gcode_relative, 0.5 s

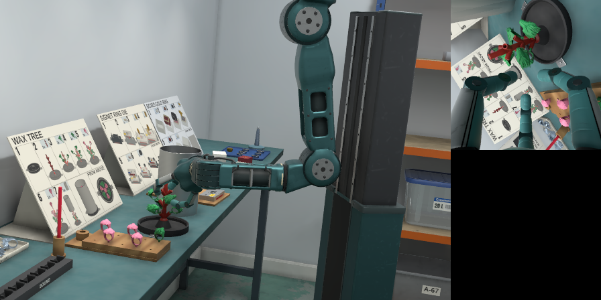R 333 -239 132, 40 -68 -62, 38 74 -56, 39, tips 0 -24 153, 25 15 152, -27 15 153. Base. Camera 567 1388 570, -22 -96 -19, -97 21 8

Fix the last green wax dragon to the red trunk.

G91 G1 X22.5 Y26.9 Z-5.8 A21.4 B-33.0 C-21.1 S39.3
